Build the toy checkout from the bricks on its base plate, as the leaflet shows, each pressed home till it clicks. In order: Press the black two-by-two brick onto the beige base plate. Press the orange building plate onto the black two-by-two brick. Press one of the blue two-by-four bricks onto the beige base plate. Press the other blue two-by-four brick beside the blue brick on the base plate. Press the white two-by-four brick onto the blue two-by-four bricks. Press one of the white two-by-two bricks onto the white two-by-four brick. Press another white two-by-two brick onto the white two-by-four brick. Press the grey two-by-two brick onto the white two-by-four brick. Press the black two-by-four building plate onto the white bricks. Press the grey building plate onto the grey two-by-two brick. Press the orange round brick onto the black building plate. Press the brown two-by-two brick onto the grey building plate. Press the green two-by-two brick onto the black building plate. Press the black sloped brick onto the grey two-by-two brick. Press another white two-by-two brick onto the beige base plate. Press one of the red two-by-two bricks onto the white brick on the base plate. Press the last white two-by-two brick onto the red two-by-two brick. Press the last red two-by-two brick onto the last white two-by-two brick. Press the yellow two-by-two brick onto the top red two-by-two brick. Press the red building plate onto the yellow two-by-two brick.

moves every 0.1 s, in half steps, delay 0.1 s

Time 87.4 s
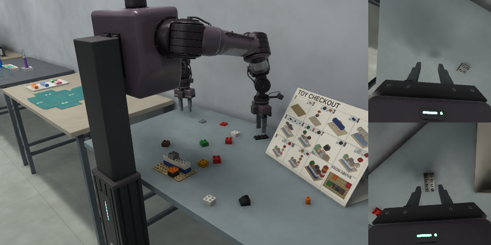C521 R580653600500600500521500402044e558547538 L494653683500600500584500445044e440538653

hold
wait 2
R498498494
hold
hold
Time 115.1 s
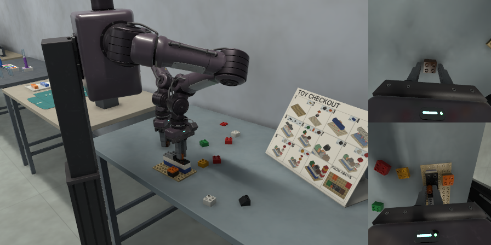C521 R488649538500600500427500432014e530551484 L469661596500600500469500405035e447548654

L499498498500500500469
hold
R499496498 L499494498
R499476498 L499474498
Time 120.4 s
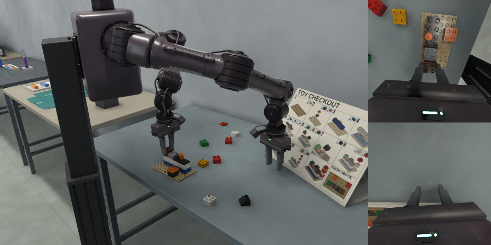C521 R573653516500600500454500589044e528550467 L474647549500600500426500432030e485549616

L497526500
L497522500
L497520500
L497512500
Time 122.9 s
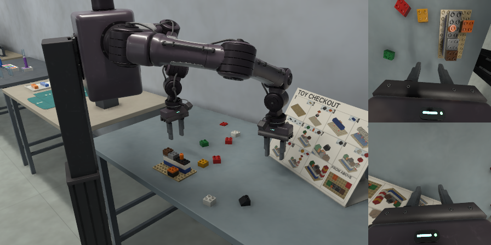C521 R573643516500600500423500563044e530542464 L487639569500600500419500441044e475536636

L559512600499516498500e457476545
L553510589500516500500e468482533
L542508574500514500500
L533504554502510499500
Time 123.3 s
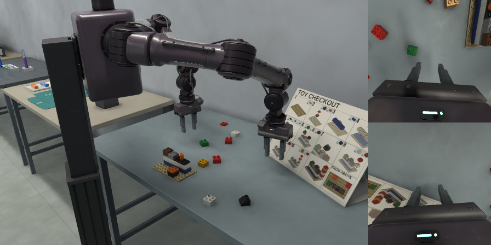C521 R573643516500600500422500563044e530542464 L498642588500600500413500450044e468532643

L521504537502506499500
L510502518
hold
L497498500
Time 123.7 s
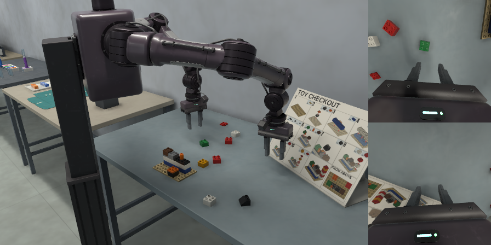C521 R573643516500600500422500563044e530542464 L504643597500600500411500454044e466531645

hold
hold
hold
R496498501
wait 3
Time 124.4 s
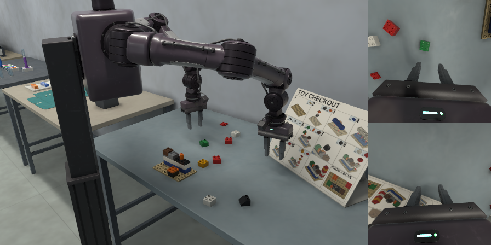C521 R572643516500600500422500563044e530542464 L504643597500600500411500454044e466531645

B499501496
B495505484
B489510467
R494496500 B484515451
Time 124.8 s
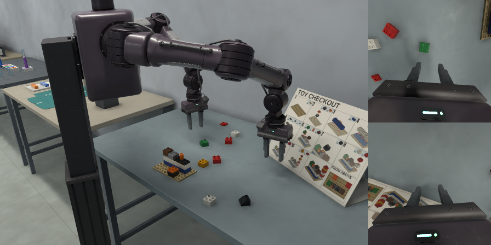C521 R571643512500600500424500565044e527542462 L505643595500600500410500457044e467531645

B481518441
B479520436
R497498503 B479520436
B482518441
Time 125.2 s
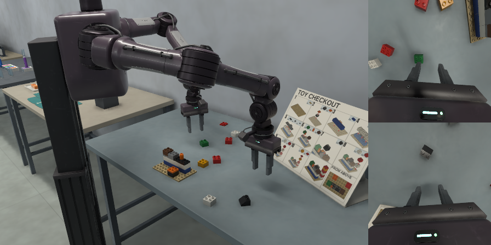C521 R551643487500600500440500580044e497542447 L504642582501600500403501477044e478531638

B485515451
B489511465
B495505482
hold
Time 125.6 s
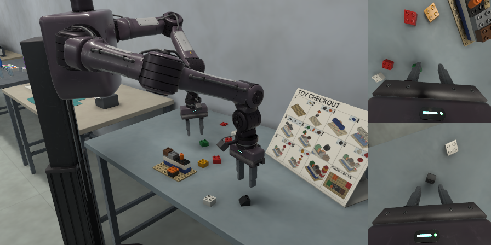C521 R539643476500600500449500586044e481542442 L503643576500600500401501488044e484531634

hold
hold
hold
hold
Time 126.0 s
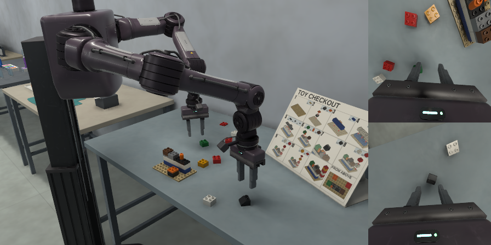C521 R540643476500600500449500586044e482542442 L504643575500600500401500488044e484531634

hold
hold
hold
hold
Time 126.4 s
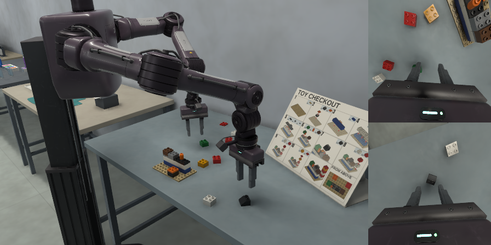C521 R540643476500600500449500586044e482542442 L504643576500600500401500488044e484531634

L501500504
L511508522500494500500
L522518544500486500500
L532528559500476500500
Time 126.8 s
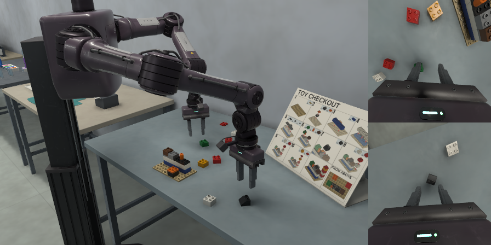C521 R540643476500600500449500586044e482542442 L506645580500600500401500483044e483532636

L535534562500470500500
L525534547500476500500
L513528528500484500500
L503516510
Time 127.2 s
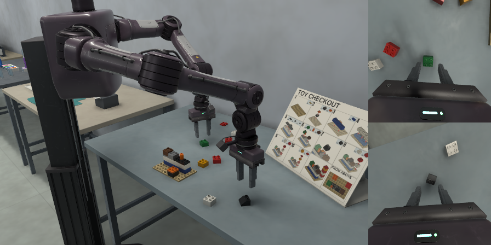C521 R540643476500600500449500586044e482542442 L512651590500600500406500467044e481535639

hold
hold
L497498500
hold
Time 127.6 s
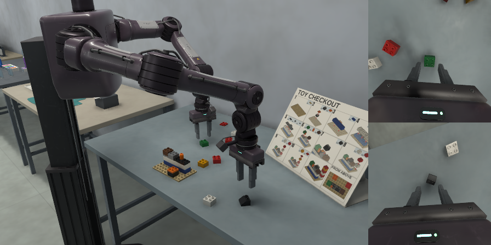C521 R540643476500600500449500586044e482542442 L513653591500600500406500465044e481536639

hold
L499516498
L499532498499498498500
L499536498e501536492
L500528500e499534493
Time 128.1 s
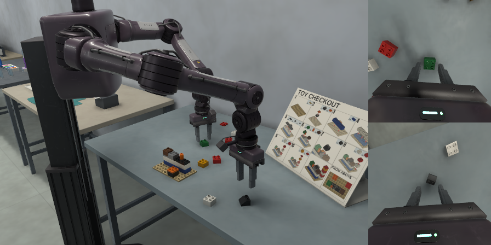C521 R540643476500600500449500586044e482542442 L513658590500600500407500464044e481539638

L497516503e500520494
L497506500
L497502500
hold
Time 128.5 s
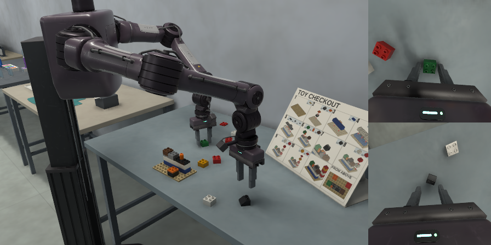C521 R540643476500600500449500586044e482542442 L513661590500600500407500464044e480543638

hold
L498498501500500500460
L498498501500500500460
L498498501500500500460
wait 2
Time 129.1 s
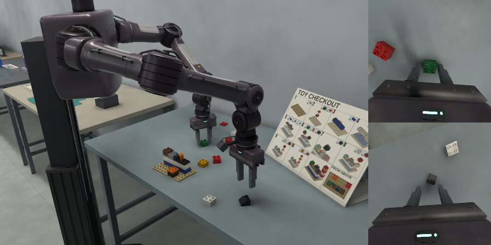C521 R540643476500600500449500586044e482542442 L513661590500600500407500464031e481543638

L497498500500500500469
hold
hold
R498506501500506500500 L497486500
R497518503500518500500 L497460500
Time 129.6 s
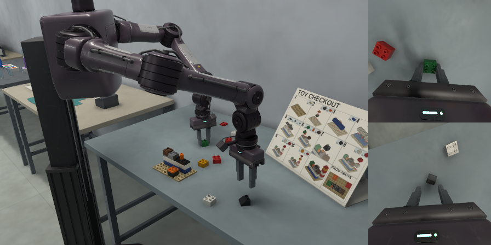C521 R540643476500600500449500586044e482542442 L513661590500600500407500464030e481543638

R497530503500534500500 L494446490500498500500
R497536503500550500500 L487446466500496500500
R498532501500552500500 L474454436501490502500
R498524501500538500500 L463460405501484502500
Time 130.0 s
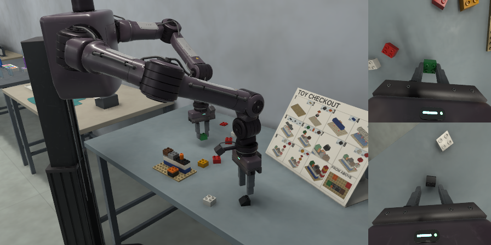C521 R540650477500600500476500597044e482546444 L511650585500600500408500462030e480538640

R498516501502522499500 L455466386500480500500
L453470380500478500500
R496498498499502498500 L451472379500478500500
L451474379500478500500e535510399
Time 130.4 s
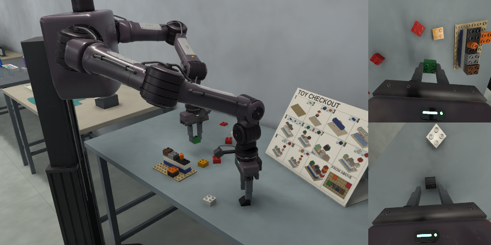C521 R540653477500600500491500600044e482550445 L502643560500600500414500448030e487540628

L456480387500480500500
L462484401500480500500
L469496424500482500500
L480508452500488500500
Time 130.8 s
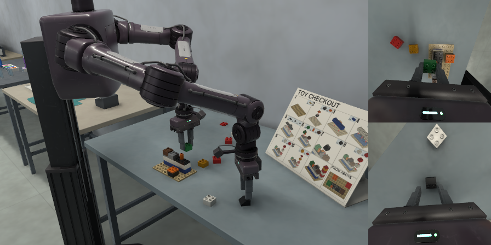C521 R540653476500600500491500600044e482550445 L492639534500600500424500435030e493543603

L488510476
L495504494
L498500501499500498500
R497498503
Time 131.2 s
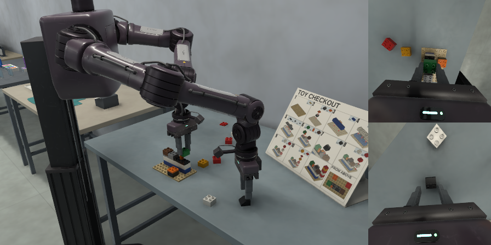C521 R540653476500600500491500600044e482550445 L491641531500600500426500433030e493545600

L497500503
hold
hold
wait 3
R498512504 L498516501
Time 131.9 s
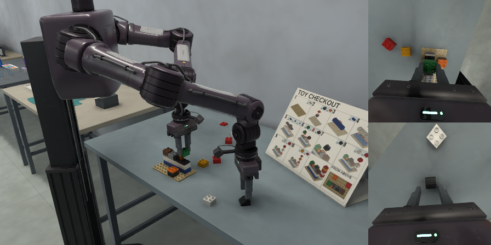C521 R540653476500600500491500600044e482550445 L491641531500600500426500433030e493545600

R498526507500502500500 L498532501
R497528505 L497528503
R498522504 L500516503
R497512503500500500500 L495508504
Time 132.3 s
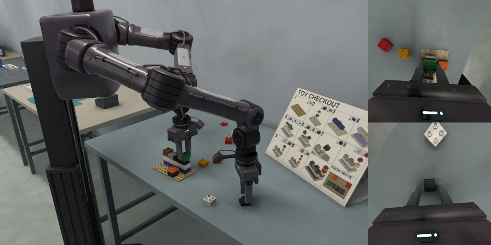C521 R540658477500600500492500600044e482552447 L491646531500600500426500433030e492548599

R496504501
R496500501 L495500504
L497502503
L497504503
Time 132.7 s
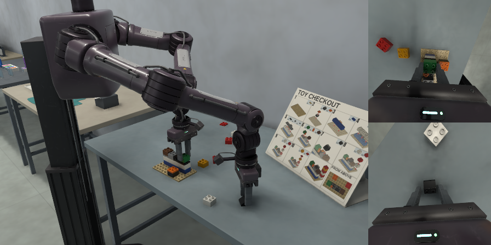C521 R540660477500600500492500600044e482553448 L490647532500600500426500433030e492549599

hold
L497502503
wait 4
L497514503
L497526503
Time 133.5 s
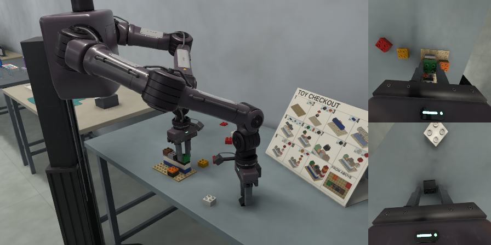C521 R540660477500600500492500600044e482553448 L490648531500600500426500433030e492549599

L497522503
L497520503
L497510503
L497502503
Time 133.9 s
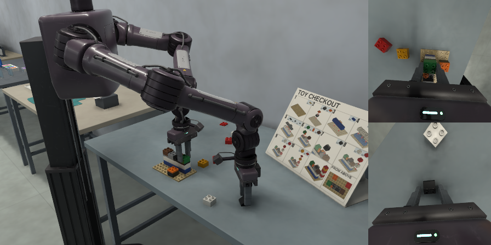C521 R540660477500600500492500600044e482553448 L490648531500600500426500433030e492549599

L497500503
hold
hold
hold
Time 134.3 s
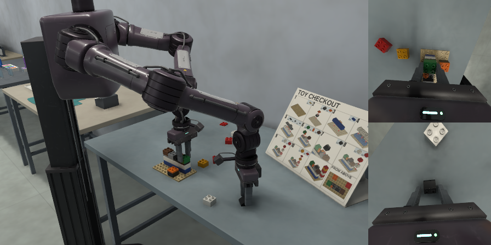C521 R540660477500600500492500600044e482553448 L491648531500600500426500433030e492549599

R498498501500500500460 L497500503500500500514
R498498501500500500460
R497498503500500500460
hold
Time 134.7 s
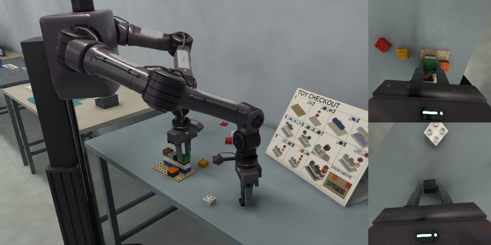C521 R540660477500600500492500600044e482553448 L490648531500600500426500433030e492549599

R496498501500500500461
hold
R498494501 L498494501
R498474501 L498474501
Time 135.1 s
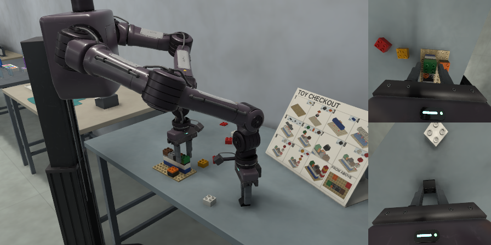C521 R540660477500600500492500600030e482553448 L490648532500600500426500433044e492549599

R497454503499498498500e502476490 L501454504500498500500
R491452508500486500500e502474490 L510454518500492500500
R485462516500470500500e505476496 L523466536500482500500e506464529
R475472526500448500500 L543482563500468500500e500464550
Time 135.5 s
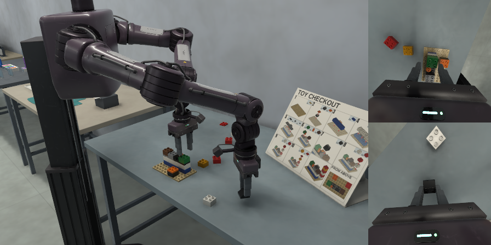C521 R539651478500600500484500599030e482549445 L492640534500600500429500430044e493545602

R466474537500428500500 L562494584500458500500e492480570
R455478546498418501500 L570506598500452500500e484494577
R449480554498416501500 L573512601500450500500e480498572
R446482557500414500500 L575514599500450500500
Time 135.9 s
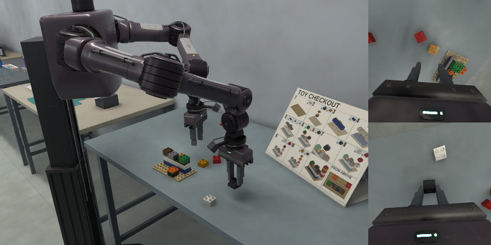C521 R531646487500600500434500575030e482544443 L507640552500600500456500410044e491540616

R445486555500414500500 L575514599500450500500
R443488557500414500500 L575514599500450500500
R443488559500414500500 L575514599500450500500
R444488558500414500500e519482528 L575514599502450499500
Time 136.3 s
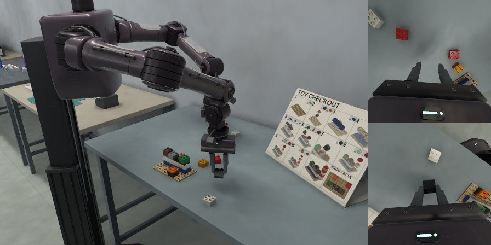C521 R520643499500600500402500519030e483540444 L524643574499600500493500400044e487541628

R444488558501414502500 L575514599502450499500
R444486558501414502500 L575516599500448500500
R443488557500414500500 L570516598500450500500
R443488557500414500500e521486543 L563516586500454497500
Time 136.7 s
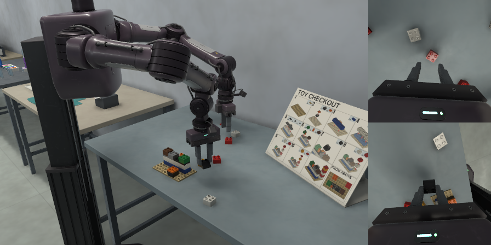C521 R508641512500600500411500454030e487537449 L541647597499600500532500405044e484543631

R443488557500414500500e522484550 L553518568500458497500
R445488555500414500500e520484551 L535520547502468499500
R445488555501414502500 L518522527502482499500
R446488554501414502500 L506512510502492499500
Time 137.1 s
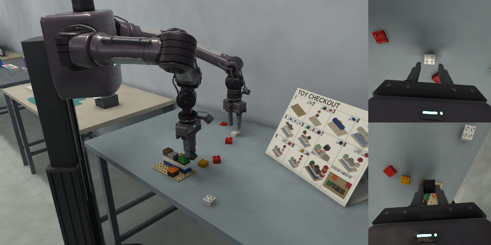C521 R496639525500600500459500409030e491533460 L551652610499600500557500418044e486547626

R446490554500414500500e516484565
R451494550502414499500e513484565
R457496542502416499500e507484554
R463500534501420502500
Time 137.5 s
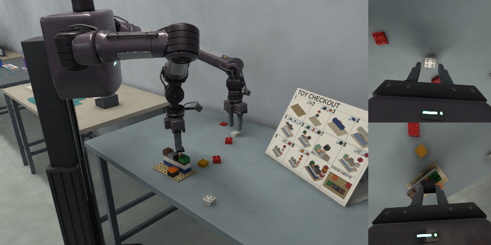C521 R485637537500600500524500403030e495530473 L552653611500600500558500419044e487549624

R472504526501428502500
R482508516500450500500
R488510508500472500500
R494508502500488500500 L496498498
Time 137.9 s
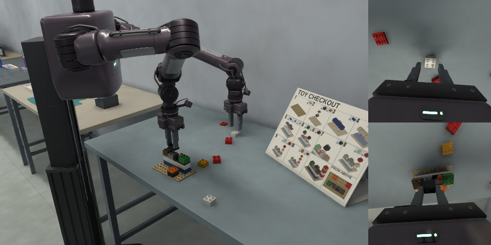C521 R479639542500600500566500425030e495528483 L552653611500600500558500419044e487549624

R497502500502496499500
hold
hold
hold
hold
